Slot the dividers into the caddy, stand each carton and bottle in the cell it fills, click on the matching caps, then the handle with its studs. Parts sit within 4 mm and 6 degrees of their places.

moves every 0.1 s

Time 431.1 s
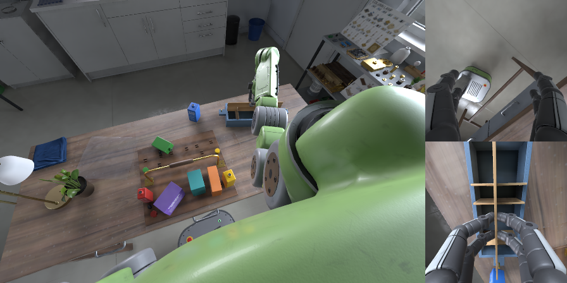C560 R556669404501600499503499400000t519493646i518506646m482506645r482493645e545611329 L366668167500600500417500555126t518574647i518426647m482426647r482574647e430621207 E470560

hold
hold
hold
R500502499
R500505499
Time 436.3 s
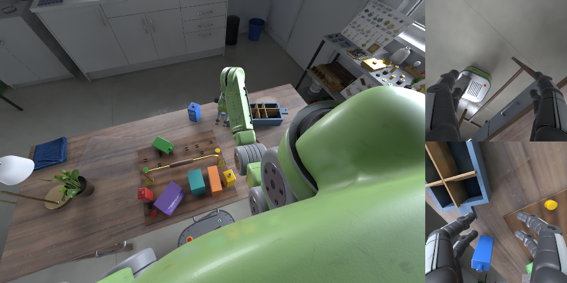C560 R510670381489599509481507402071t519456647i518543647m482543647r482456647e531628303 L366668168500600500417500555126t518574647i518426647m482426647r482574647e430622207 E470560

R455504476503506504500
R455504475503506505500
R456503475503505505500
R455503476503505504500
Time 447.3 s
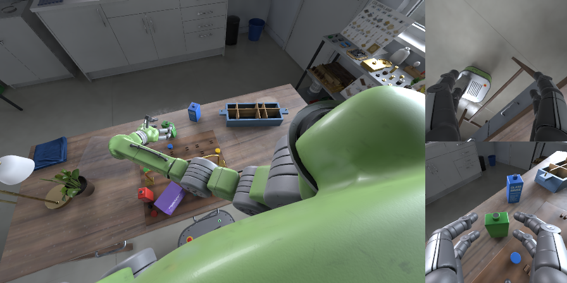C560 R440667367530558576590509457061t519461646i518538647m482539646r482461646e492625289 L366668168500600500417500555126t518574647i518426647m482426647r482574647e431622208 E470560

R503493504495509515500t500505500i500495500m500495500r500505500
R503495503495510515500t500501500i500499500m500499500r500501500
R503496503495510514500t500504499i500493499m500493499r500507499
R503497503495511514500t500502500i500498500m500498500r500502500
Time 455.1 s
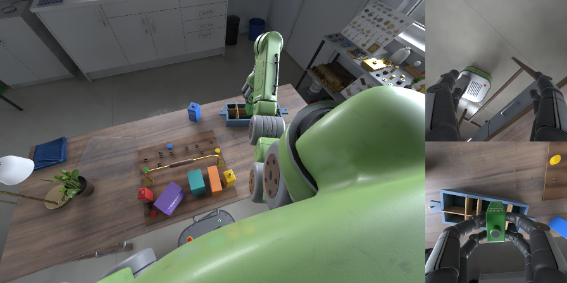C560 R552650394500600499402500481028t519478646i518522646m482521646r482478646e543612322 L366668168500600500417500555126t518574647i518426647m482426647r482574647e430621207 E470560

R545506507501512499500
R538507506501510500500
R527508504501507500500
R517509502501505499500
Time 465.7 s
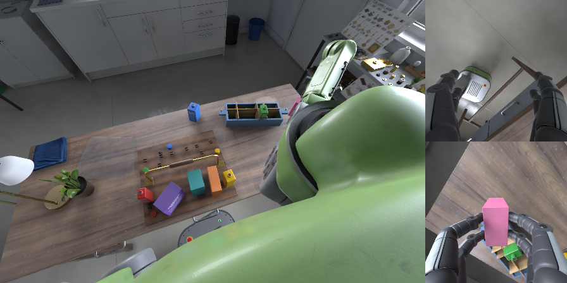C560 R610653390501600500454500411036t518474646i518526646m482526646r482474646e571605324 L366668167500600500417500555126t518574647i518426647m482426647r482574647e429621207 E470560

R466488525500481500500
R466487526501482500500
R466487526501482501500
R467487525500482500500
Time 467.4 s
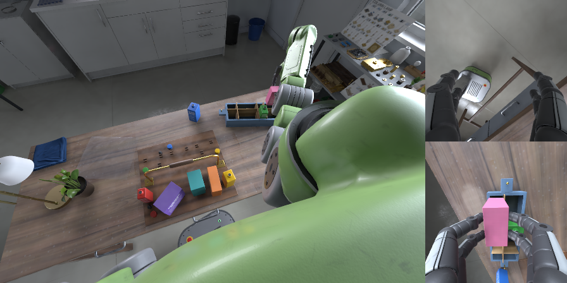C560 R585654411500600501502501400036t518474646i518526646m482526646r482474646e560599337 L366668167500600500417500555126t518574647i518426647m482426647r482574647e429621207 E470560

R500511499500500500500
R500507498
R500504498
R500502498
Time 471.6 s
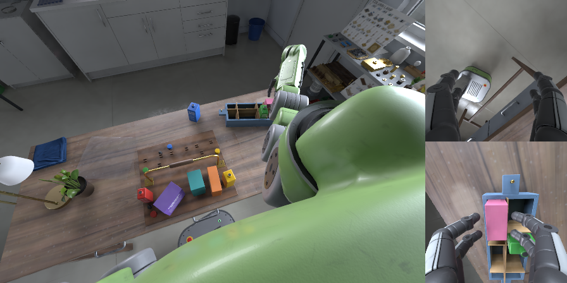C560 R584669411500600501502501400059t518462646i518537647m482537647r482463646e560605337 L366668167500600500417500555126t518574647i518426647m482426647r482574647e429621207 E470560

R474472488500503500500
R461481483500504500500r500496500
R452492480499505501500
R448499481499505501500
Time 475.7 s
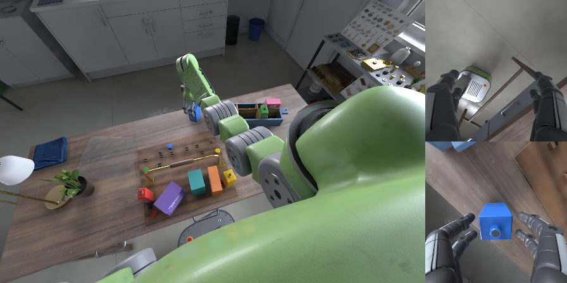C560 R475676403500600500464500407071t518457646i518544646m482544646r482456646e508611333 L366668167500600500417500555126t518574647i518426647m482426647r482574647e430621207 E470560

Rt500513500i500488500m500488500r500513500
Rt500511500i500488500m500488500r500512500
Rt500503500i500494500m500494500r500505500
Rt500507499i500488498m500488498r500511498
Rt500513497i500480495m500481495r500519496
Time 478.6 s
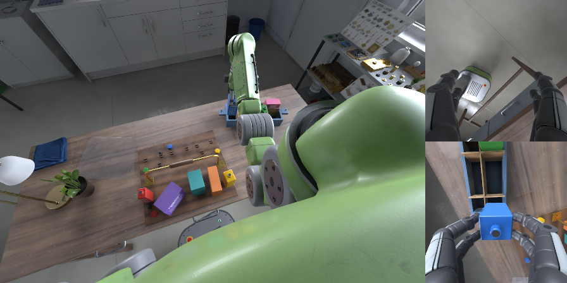C560 R528652395500600500501500400052t518466646i518534646m482533646r482466646e532610321 L366669167500600500417500555126t518574647i518426647m482426647r482574647e430622207 E470560

R511513504500498500500
R504510500
hold
R501500499501500499500
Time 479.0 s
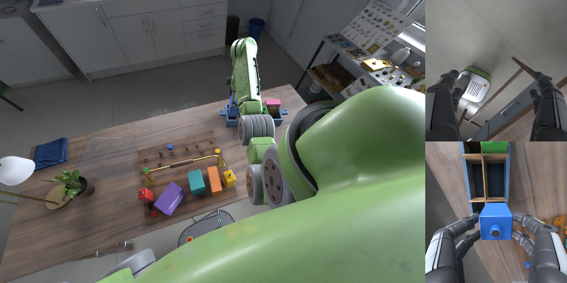C560 R529656396500600500502500400052t518466646i518534646m482533646r482466646e534611321 L366669167500600500417500555126t518574647i518426647m482426647r482574647e430623207 E470560

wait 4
R500499499
hold
hold
hold
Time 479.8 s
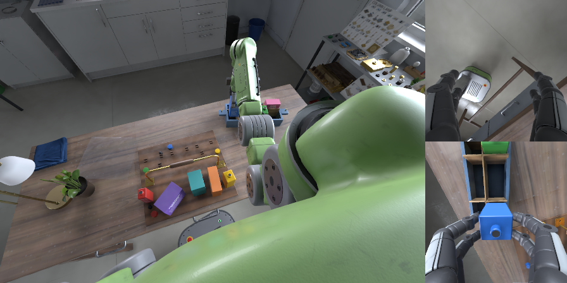C560 R529656396501600500503500400052t518466646i518534646m482533646r482466646e534611321 L366669167500600500417500555126t518574647i518426647m482426647r482574647e430623207 E470560

R500502498500500501500
R499505498
R500505498500499501500
R501504499
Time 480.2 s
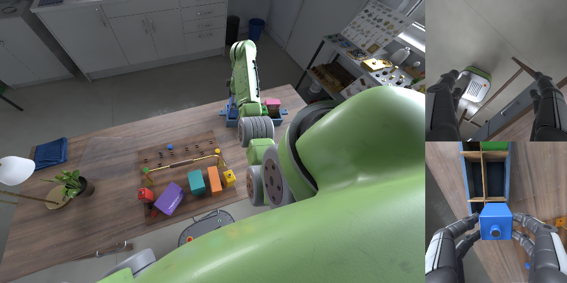C560 R529658396500600500503500400052t518466646i518534646m482533646r482466646e534613321 L366669167500600500417500555126t518574647i518426647m482426647r482574647e430623207 E470560

R501504499
R501503500
hold
R501500499
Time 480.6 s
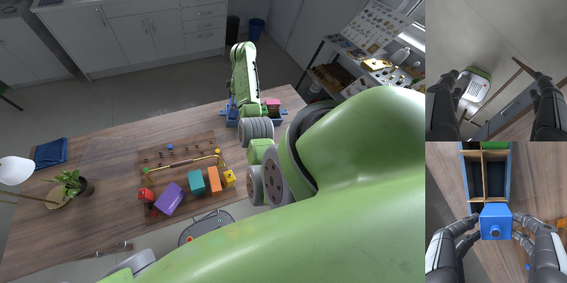C560 R529659396500600500503500400052t518466646i518534646m482533646r482466646e534613321 L366669167500600500417500555126t518574647i518426647m482426647r482574647e430623207 E470560

hold
hold
R501505500500501499500
R501513501
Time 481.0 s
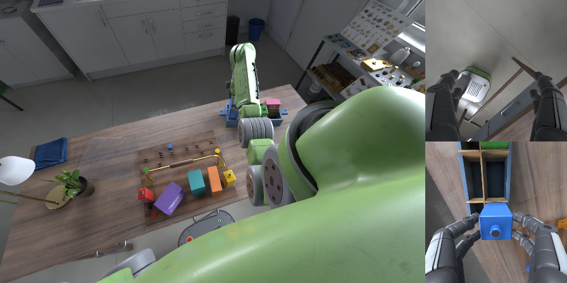C560 R529661396501600500503500400052t518466646i518534646m482533646r482466646e534614321 L366669168500600500417500555126t518574647i518426647m482426647r482574647e430623207 E470560

R501518500
R501520499
R501521499
R500520499
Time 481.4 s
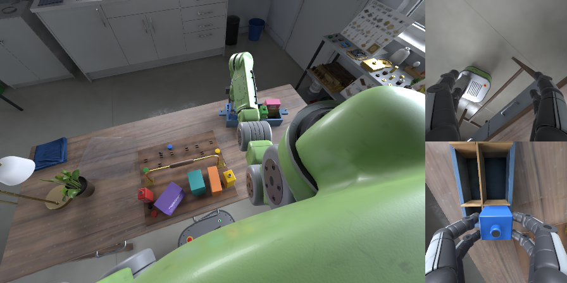C560 R529670396501600500503500400052t518466646i518534646m482533646r482466646e534618320 L366669167500600500417500555126t518574647i518426647m482426647r482574647e430623207 E470560

R500516499
R500512499
R500507499
hold
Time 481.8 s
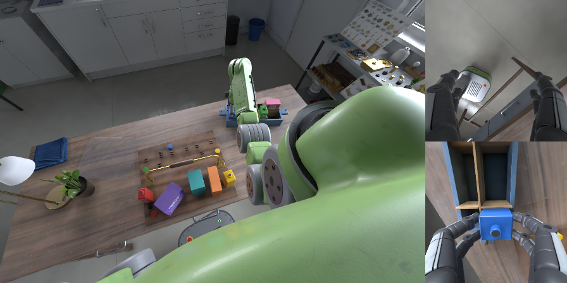C560 R529674396501600500502500400052t518466646i518534646m482533646r482466646e534621320 L366669167500600500417500555126t518574647i518426647m482426647r482574647e430623207 E470560

hold
Rt500510497i500486497m500486497r500515497
Rt500503499i500495499m500495499r500505499
Rt500499500i500501500m500501500r500499500
Rt500499500i500501500m500501500r500499500
Rt500498500i500501500m500501500r500498500
Rt500498500i500502500m500502500r500498500
Rt500496500i500505500m500505500r500495500
Ri500504500r500496500
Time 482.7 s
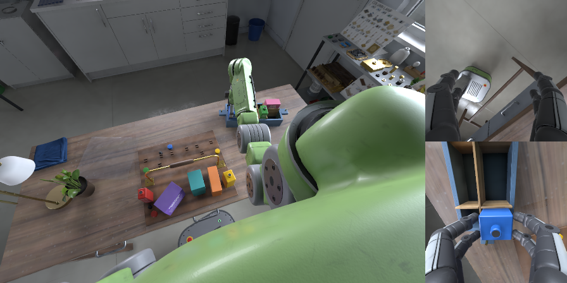C560 R529675396501600500503500400060t518462646i518538646m482537646r482462646e534621319 L366669168500600500417500555126t518574647i518426647m482426647r482574647e430623207 E470560

hold
hold
hold
hold
R501491499
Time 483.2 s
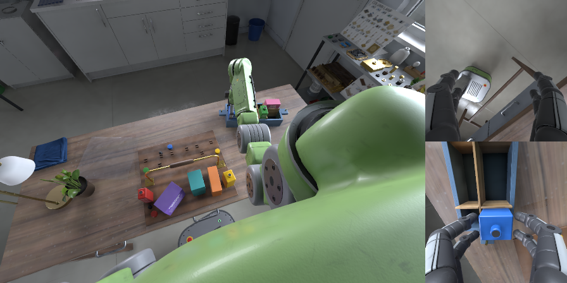C560 R529674396501600500503500400064t518460646i518540646m482540646r482460646e534621319 L366669167500600500417500555126t518574647i518426647m482426647r482574647e430623207 E470560

R501483499
R501476499
R501473499
R501474499
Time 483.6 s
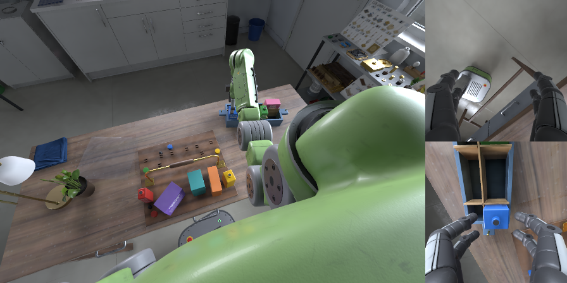C560 R529664396500600501503501400064t518460646i518540646m482540646r482459646e534617320 L366669167500600500417500555126t518574647i518426647m482426647r482574647e430623207 E470560

R501479499
R501487500
R500495500
hold
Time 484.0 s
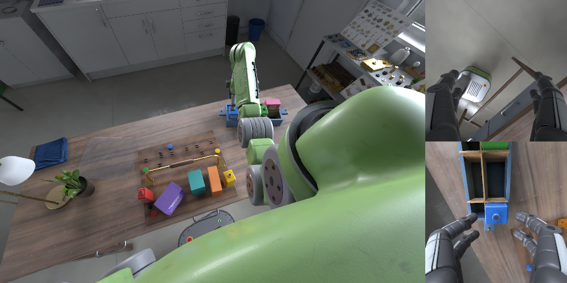C560 R529659396501600500503500400064t518460646i518540646m482540646r482459646e534614321 L366669168500600500417500555126t518574647i518426647m482426647r482574647e430623207 E470560

hold
hold
B498494500
B494483500
B489471500
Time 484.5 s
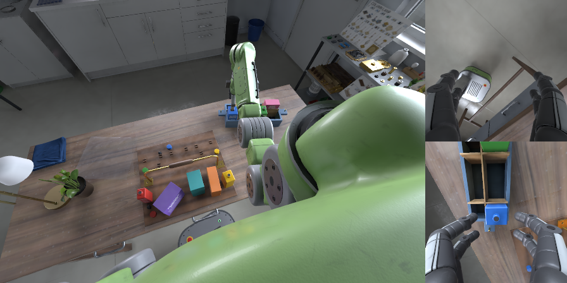C560 R530659396501600500503500400064t518460646i518540646m482540646r482459646e536614321 L367670168501600500417500556126t518574647i518426647m482426647r482574647e432623208 E470560

B485461499
B481452499
B479446499
B477441499
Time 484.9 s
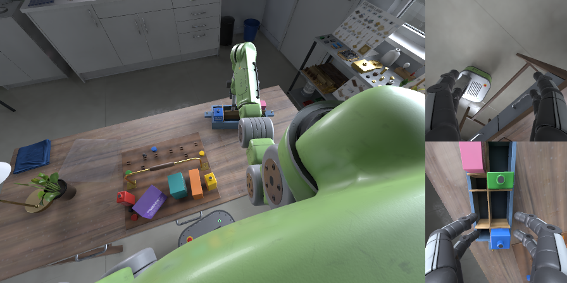C560 R530660396500600500502500400064t518460646i518540646m482540646r482459646e534614321 L367669167500600500417500555126t518574647i518426647m482426647r482574647e431622207 E470560

B477440499
B478442499
B479446499
B481451499
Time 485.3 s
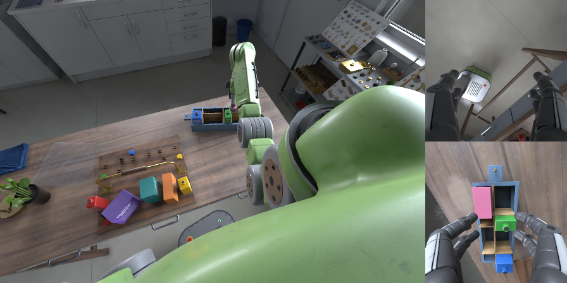C560 R528660396500600500503500400064t518460646i518540646m482540646r482459646e533614321 L366669167500600500417500555126t518574647i518426647m482426647r482574647e429623207 E470560

B484459500
B488469500
B493480500
hold
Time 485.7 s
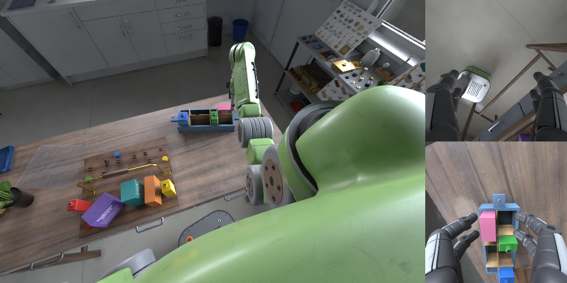C560 R527660396500600500503500400064t518460646i518540646m482540646r482459646e531614321 L365668167499600500417499555126t518574647i518426647m482426647r482574647e427623207 E470560

hold
hold
hold
hold
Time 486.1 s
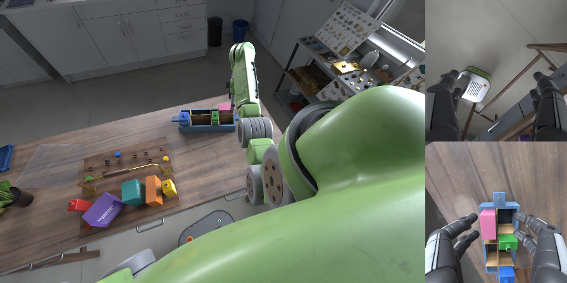C560 R529659396501600500503500400064t518460646i518540646m482540646r482459646e535614321 L367669168500600500417500555126t518574647i518426647m482426647r482574647e431623207 E470560

hold
hold
hold
hold
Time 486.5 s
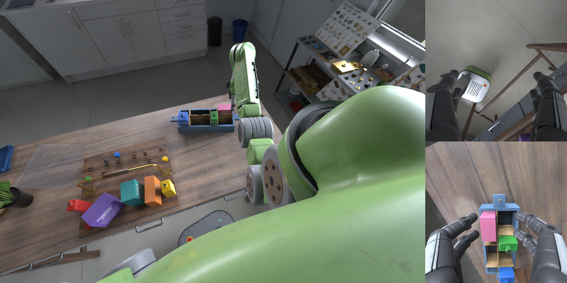C560 R529660396500600500503500400064t518460646i518540646m482540646r482459646e533614321 L366669167500600500417500555126t518574647i518426647m482426647r482574647e429623207 E470560

hold
R490496490500498500500t500494500i500505500m500505500r500495500
R481494480500496500500
R471491472500494500500
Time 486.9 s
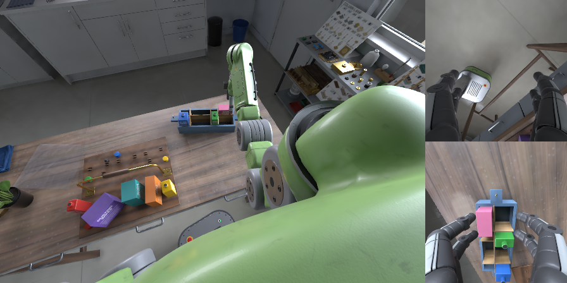C560 R525658392501600500505500400072t518456646i518543646m482544646r482456646e532614317 L366669167500600500417500555126t518574647i518426647m482426647r482574647e430623207 E470560

R465490467500493500500
R462490465500492500500
R461491465499492500500
R460492465499492501500
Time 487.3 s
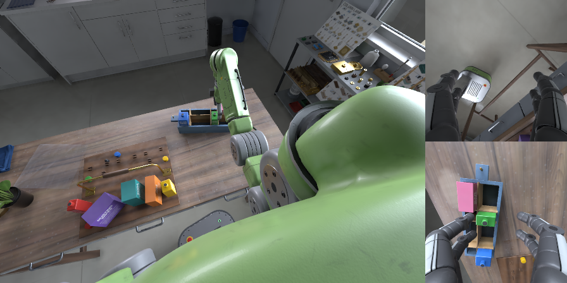C560 R509654378501600501517501401074t518455646i518545646m482545646r482455646e527615307 L366669168500600500417500555126t518574647i518426647m482426647r482574647e430623207 E470560

R461493465499492501500
R462494464499492501500
R462494464500492501500e493494478 Le500501500
R461494464502492502500
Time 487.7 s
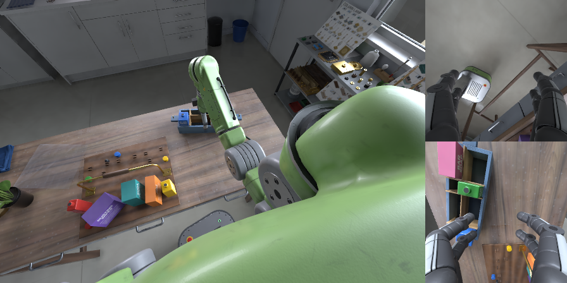C560 R492652363500600502528502404074t518454646i518545646m482545646r482455646e524615297 L366669168500600500417500555126t518574647i518426647m482426647r482574647e430623207 E470560

R461495463503492503500
R461497463503492503500
R462497464502492503500
R462497465500492502500
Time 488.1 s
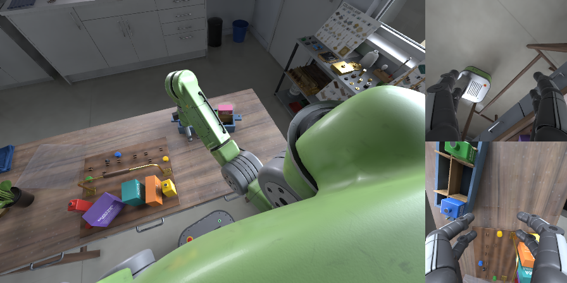C560 R474651348496600507539508408074t518454646i518545646m482545646r482455646e522617289 L366670168500600500417500555126t518574647i518426647m482426647r482574647e430624208 E470560

R462498465499492502500
R461499465498492501500
R461500465497492499500
R461500465497492498500
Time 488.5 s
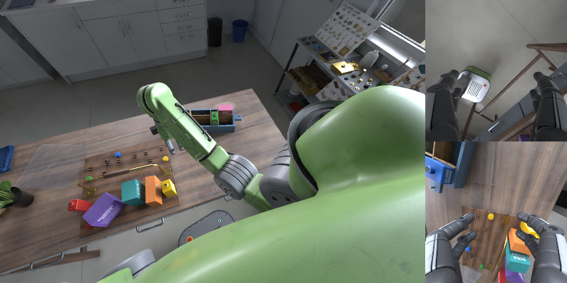C560 R457650333496600505550506413074t518454646i518545646m482545646r482455646e516617286 L366670168500600500417500555126t518574647i518426647m482426647r482574647e430624207 E470560

R461500465497492497500
R462501465497492497500
R462501465497492499500
R462503465499492500500
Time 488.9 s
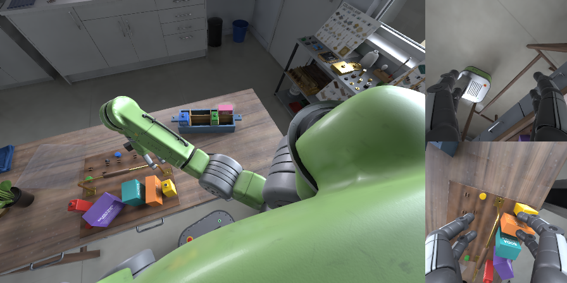C560 R440651318501600500560500420074t518454646i518545646m482545646r482455646e505614285 L366670168500600500417500555126t518574647i518426647m482426647r482574647e430624208 E470560

R462503465500492501500
R462504465499492501500
R462504465499492501500
R462505465500492501500
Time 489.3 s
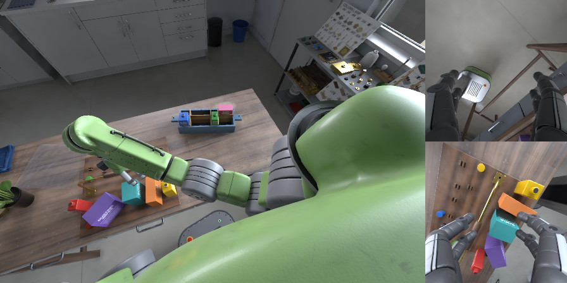C560 R423653303501600500569499428074t518454646i518545646m482545646r482455646e493613282 L366670168500600500417500555126t518574647i518426647m482426647r482574647e430624208 E470560

R462506465500493501500
R462506465500493502500
R462507466499492502500
R462508466499492502500
